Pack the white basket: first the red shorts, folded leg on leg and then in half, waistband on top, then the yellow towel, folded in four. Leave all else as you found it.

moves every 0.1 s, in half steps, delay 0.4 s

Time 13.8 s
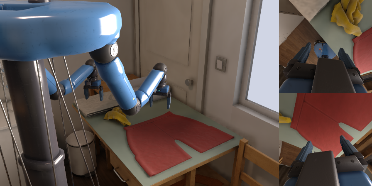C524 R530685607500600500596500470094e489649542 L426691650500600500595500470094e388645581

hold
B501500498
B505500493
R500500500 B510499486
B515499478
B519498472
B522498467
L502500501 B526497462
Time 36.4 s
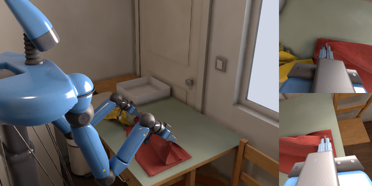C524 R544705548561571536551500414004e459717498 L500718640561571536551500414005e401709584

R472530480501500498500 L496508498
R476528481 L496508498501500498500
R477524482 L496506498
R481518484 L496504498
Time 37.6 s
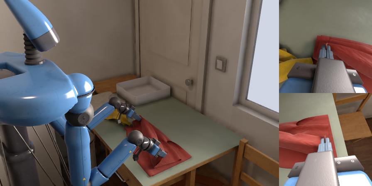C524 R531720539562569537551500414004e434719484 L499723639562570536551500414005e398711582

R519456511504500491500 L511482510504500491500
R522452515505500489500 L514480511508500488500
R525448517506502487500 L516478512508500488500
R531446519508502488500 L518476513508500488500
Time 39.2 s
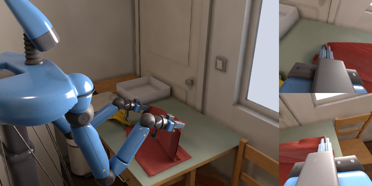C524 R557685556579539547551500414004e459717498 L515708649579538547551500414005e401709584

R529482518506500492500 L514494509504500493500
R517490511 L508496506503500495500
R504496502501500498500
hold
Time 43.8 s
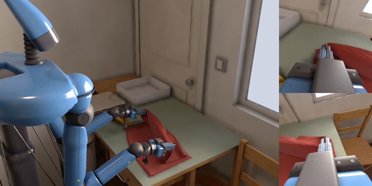C524 R543712546583526549551500414004e427718480 L508713645583526549551500414005e391714578

R504498500 L487498494
R504500500 L482500491
R504500500 L481500489
R504498500 L481498489
R504500500 L481498489
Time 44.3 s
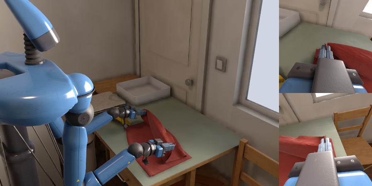C524 R543712546583526549551500414004e427718480 L508713645583526549551500414005e391714578

R504500502 L482500491
R504500502 L486500493
L493500496
hold
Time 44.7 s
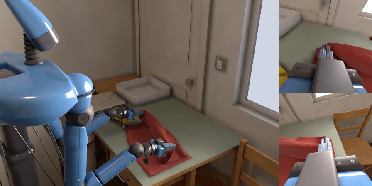C524 R544712546583526549551500414004e428718480 L504713643583526549551500414005e387716576

hold
hold
hold
hold
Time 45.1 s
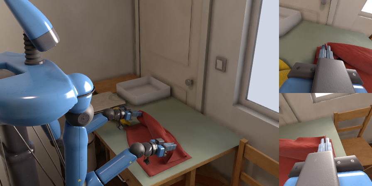C524 R545712547583526549551500414004e429718481 L501713641583526549551500414005e384716575

R497498501
hold
hold
hold
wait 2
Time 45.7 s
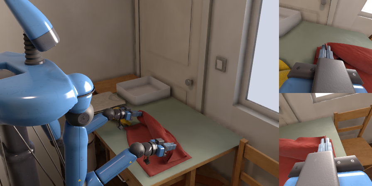C524 R545712547583526549551500414004e429718481 L501713641583526549551500414005e384716575

R501500498500500500526 L498500499500500500526
hold
L500498500
hold
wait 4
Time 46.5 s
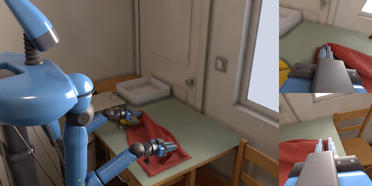C524 R545712547583526549551500414026e428718481 L501713641583526549551500414005e384716575

R500498500500500500515 L498500499500500500515
R496498498 L496500498
R491498496 L491496496499500502500
R483496489 L480492490498500504500
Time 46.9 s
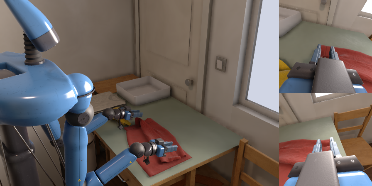C524 R545712547583526549551500414030e429718481 L501713641583526549551500414031e384716575

R474490481499500502503 L469486482497500505500
R460486472497500505500 L456478476496500507500
R451482467496500507509 L445470471493500510510
R446476465494500508500 L439464466491500514500
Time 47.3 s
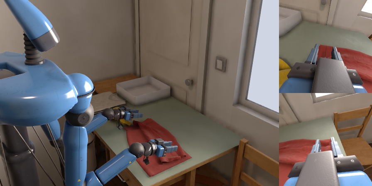C524 R544712546583526549551500414043e428718480 L500713641583526549551500414046e384717574

R446472465493500510504 L436458462490500515514
R450470467492500512500 L438454463489500517500
R467478477495500511500 L449460468489500517500
R486490491 L473478482
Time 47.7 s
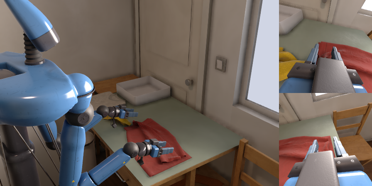C524 R536709541582530549551500414055e420716477 L491708636581533548551500414046e378718571

L495494496498500504500
L502500501
hold
R500500500
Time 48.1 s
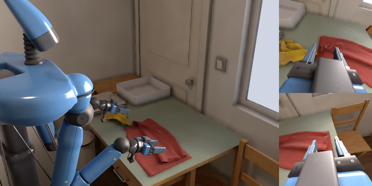C524 R525703534579539547551500414059e414714474 L478699628577546545551500414060e375718570

hold
R500496500 L500496500
R500488500e500488500 L500488500e500488500
R500476500e498474499 L500476500e498474499
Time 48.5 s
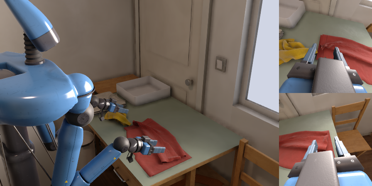C524 R525703534579539547551500414059e414714474 L477698627576547545551500414060e376718570

R500466500e498464499 L500466500e498464499
R498458499e502460501 L500458500e502460501
R500450500e505460503 L500450500e505458503
R500452500e505460503 L500450500e505458503
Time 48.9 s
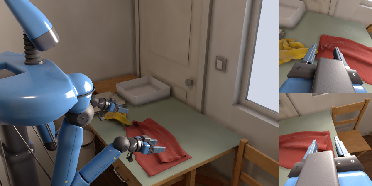C524 R525702534579539547551500414059e414713474 L477697627576547545551500414060e376717570

R500454500e504460502 L500454500e504460502
R500458500e500460500 L500460500e500460500
R500460500e500460500 L500460500e498460499
R500460500e500460500 L498460499e500460500
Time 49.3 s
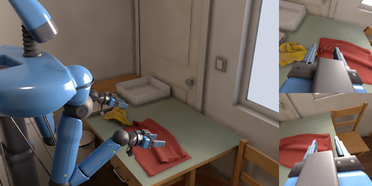C524 R525693534579539547551500414059e414705474 L477688627576547545551500414060e377709571

R500460500e500460500 L500460500e498460499
R500460500e500460500 L500460500e500460500
R500460500e500460500 L500458500e500460500
R500462500e498460499 L500462500e498460499
